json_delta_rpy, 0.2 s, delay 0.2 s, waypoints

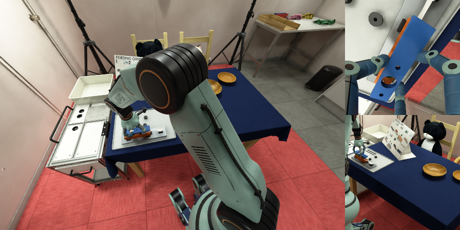R 464 173 82, 0 -9 -100, -95 30 -3, 53, tips 0 -31 146, 31 14 148, -36 15 147. Camera 47 173 678, 55 -31 -78, -48 -87 0

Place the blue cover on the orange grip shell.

{"arm": {"position": {"x": 3.7, "y": 2.5, "z": -4.0}, "rotation": {"roll": 0.1, "pitch": -0.1, "yaw": 0.1}, "grip": 0.27, "thumb": {"thumb_x": 0.0, "thumb_y": 5.8, "thumb_z": 1.0}, "index": {"index_x": -3.5, "index_y": -8.2, "index_z": -2.2}, "middle": {"middle_x": 4.3, "middle_y": -7.3, "middle_z": -1.2}}}
